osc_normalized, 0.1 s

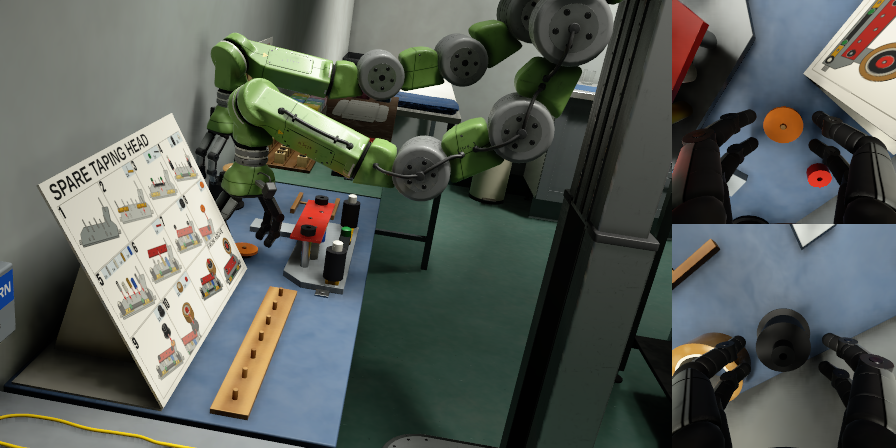R 674 -97 75, 0 0 -100, 50 87 0, 86, tips 18 -51 147, 18 51 147, -18 50 147, -18 -50 147. L 564 159 35, 0 0 -100, 79 61 -1, 62, tips 19 39 147, 18 -39 147, -18 -39 147, -18 39 146. Base. Camera 321 1301 525, 6 -93 -35, -99 -12 13

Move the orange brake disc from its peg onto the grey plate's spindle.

[0.000, 0.000, 0.000, 0.000, 0.000, 0.000, -0.36, 0.000, 0.000, 0.000, 0.000, 0.000, 0.000, 0.000, 0.000, 0.000, 0.000, 0.000, 0.000, 0.000, -0.001, -0.020, 0.000, 0.000, 0.000, 0.18, 0.000, 0.000, 0.000, 0.000, 0.000, 0.000, 0.000, 0.000, 0.000, 0.000, 0.000, 0.000, 0.000, 0.000, 0.000]
